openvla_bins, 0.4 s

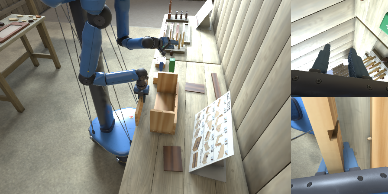R -24 20 1302, 0 71 70, 99 12 -12, 20. L 205 -367 1324, 85 -8 51, -46 34 82, 41. Base. Camera 993, -1 -72 -69

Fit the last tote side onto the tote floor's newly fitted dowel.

128 128 128 128 128 128 0 128 128 128 128 128 128 110 151 116 128
